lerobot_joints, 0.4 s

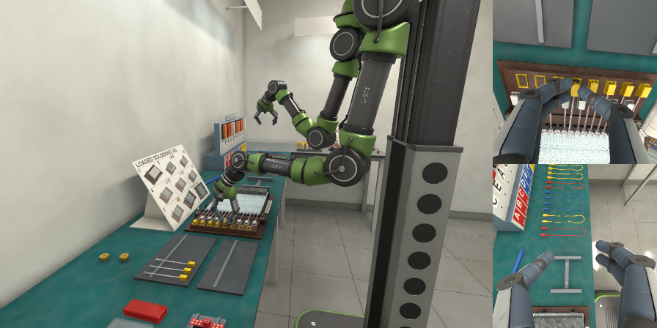R joints 35 9 127 0 -87 126, 446 -562 370, -1 -63 -78, -100 -7 7, 62, tips 0 -40 146, 12 39 146, -12 39 147. L joints -23 2 88 -18 -53 -151, 514 64 56, 0 0 -100, 100 -1 0, 7, tips 0 13 144, 12 -11 146, -12 -12 146. Torso joints 749. Base. Camera 258 905 481, 20 -95 -24, -98 -20 0
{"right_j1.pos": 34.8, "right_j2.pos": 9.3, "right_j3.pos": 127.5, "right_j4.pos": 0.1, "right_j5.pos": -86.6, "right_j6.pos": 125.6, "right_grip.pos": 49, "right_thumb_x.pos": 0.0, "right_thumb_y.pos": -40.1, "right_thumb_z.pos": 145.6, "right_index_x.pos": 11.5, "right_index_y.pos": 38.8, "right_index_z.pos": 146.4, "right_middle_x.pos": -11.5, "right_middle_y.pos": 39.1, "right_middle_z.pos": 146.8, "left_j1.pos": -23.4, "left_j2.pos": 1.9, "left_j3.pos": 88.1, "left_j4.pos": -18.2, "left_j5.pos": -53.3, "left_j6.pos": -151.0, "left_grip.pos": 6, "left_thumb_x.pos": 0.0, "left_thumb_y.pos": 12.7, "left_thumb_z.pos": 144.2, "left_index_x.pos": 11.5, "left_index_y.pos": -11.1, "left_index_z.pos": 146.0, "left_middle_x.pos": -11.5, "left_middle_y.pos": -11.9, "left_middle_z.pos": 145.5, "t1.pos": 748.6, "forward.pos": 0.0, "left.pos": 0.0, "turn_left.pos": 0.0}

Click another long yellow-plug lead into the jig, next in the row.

{"right_j1.pos": 34.8, "right_j2.pos": 9.3, "right_j3.pos": 127.5, "right_j4.pos": 0.1, "right_j5.pos": -86.7, "right_j6.pos": 125.6, "right_grip.pos": 49, "right_thumb_x.pos": 0.0, "right_thumb_y.pos": -40.4, "right_thumb_z.pos": 145.1, "right_index_x.pos": 11.5, "right_index_y.pos": 39.2, "right_index_z.pos": 146.4, "right_middle_x.pos": -11.5, "right_middle_y.pos": 39.1, "right_middle_z.pos": 146.8, "left_j1.pos": -23.7, "left_j2.pos": 2.5, "left_j3.pos": 85.9, "left_j4.pos": -20.1, "left_j5.pos": -52.7, "left_j6.pos": -148.1, "left_grip.pos": 0, "left_thumb_x.pos": 0.0, "left_thumb_y.pos": 4.7, "left_thumb_z.pos": 140.7, "left_index_x.pos": 11.5, "left_index_y.pos": -4.0, "left_index_z.pos": 143.1, "left_middle_x.pos": -11.5, "left_middle_y.pos": -5.8, "left_middle_z.pos": 143.1, "t1.pos": 748.6, "forward.pos": -0.1, "left.pos": 0.0, "turn_left.pos": 0.0}
